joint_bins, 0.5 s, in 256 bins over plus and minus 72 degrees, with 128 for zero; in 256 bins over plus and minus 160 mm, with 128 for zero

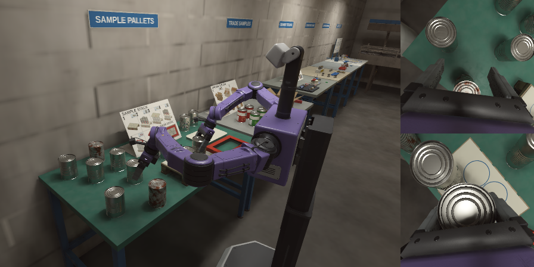R joints 109 42 66 119 -81 -59 -133, 479 -46 168, 29 34 -89, 76 -65 0, 89. L joints 103 68 73 107 -85 -84 -93, 572 351 184, 41 14 -90, 34 -94 0, 94. Torso joints 725. Base. Camera -91 1120 847, 39 -82 -42, -89 -46 6

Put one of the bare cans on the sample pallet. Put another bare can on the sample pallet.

128 128 128 128 128 128 128 214 122 129 128 110 124 136 122 255 128 128 128 128
